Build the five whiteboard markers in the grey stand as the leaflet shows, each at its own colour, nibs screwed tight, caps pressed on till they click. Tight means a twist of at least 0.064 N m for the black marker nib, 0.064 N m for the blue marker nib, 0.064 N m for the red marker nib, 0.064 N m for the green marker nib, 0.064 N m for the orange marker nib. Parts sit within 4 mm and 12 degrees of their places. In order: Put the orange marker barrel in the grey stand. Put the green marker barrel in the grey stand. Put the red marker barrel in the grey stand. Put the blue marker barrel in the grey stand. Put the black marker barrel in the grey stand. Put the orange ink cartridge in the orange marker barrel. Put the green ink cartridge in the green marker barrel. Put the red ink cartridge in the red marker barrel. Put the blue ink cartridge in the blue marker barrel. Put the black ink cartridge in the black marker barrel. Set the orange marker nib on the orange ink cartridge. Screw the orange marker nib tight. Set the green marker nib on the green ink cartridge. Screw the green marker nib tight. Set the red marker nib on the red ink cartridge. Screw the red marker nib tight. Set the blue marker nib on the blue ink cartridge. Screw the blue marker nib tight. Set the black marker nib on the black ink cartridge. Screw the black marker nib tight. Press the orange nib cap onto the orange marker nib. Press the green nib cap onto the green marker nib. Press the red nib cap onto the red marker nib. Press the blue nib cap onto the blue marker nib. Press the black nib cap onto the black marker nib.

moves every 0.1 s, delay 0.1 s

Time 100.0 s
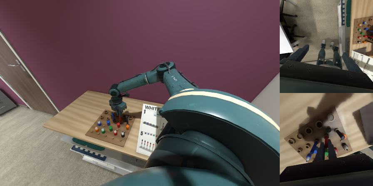C536 R462636361500600500585500447011e530551354 L404554257501600500561499579110e390511184 E448536

R513456502
R529457505
R546467508
R556478510
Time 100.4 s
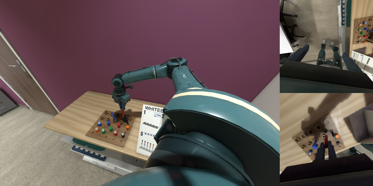C536 R469622362500600501585501447011e541546353 L405555257501600500561499579110e390511184 E448536

R560487511
R561492511
R561494511
R561494512e546511470
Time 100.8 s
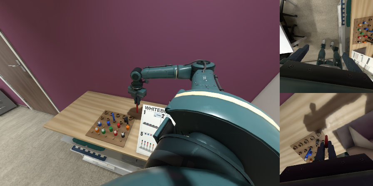C536 R497614367500600500585501447011e565547345 L404555257501600500561499579110e390511184 E448536

R561494512e541513468
R561494511e537514467
R561494511e532513467
R561494511
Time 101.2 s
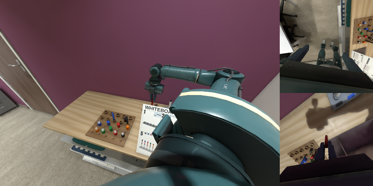C536 R523610372500600500585500447011e584551331 L404554257501600500561499579110e390511184 E448536

R561494511
R562494511
R561494511500500500500
R561493511e511505481
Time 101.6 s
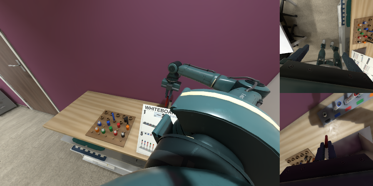C536 R550608377500600500585500447011e594555318 L404554257501600500561499579110e390511184 E448536

R561493512e508504485
R560494512e506501488
R560495511e504497493
R558498511e502497496
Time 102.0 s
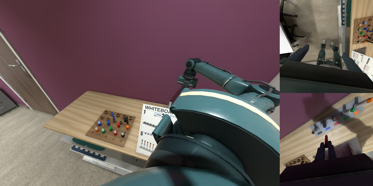C536 R576605382499600500585500447011e598556311 L404554257501600500561499579110e390511184 E448536

R552502510e499500502
R534508507e499500501
R515512504e499501501
R504509502
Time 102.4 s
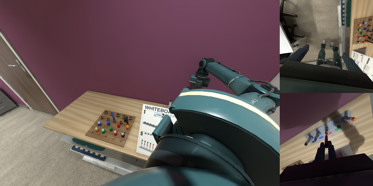C536 R595606385500600500585500447011e598556310 L404554257501600500561499579110e390510184 E448536

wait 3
R500500500
hold
hold
R501504501
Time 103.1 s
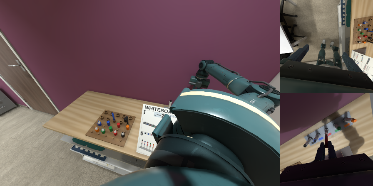C536 R596608386500600500585500447011e598556311 L404554257501600500561499579110e390511184 E448536

R502509502
R501513502
R500516501
R500524500
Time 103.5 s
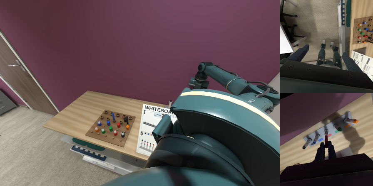C536 R596613386500600500585500447011e598557311 L404554257501600500561499579110e390511184 E448536

R500532500
R500535500
R501532500
R500523500
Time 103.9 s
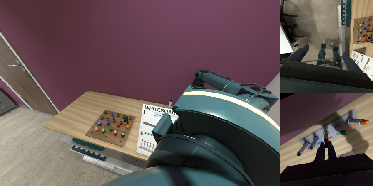C536 R596624386500600499585500447011e597559312 L404554257501600500561499579110e390511184 E448536

R500514500
R500506500
hold
hold
R501501500500500500517
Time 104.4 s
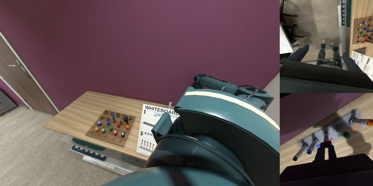C536 R596631387500600500585500447011e596560313 L404554257501600500561499579110e390511184 E448536

hold
hold
hold
R499499500
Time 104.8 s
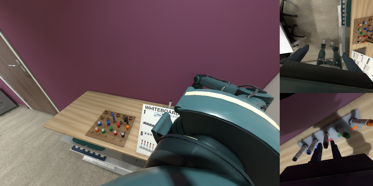C536 R596632386500600500585500447028e596560313 L404554257501600500561499579110e390511184 E448536

R499492500
R499482500
R492467500e503495497
R482457499e503495497
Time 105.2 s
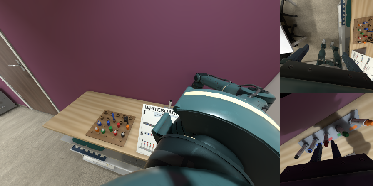C536 R596628386500600500585500447028e597559312 L404554257501600500561499579110e390511184 E448536

R465460498
R451471498
R441483498
R438492498
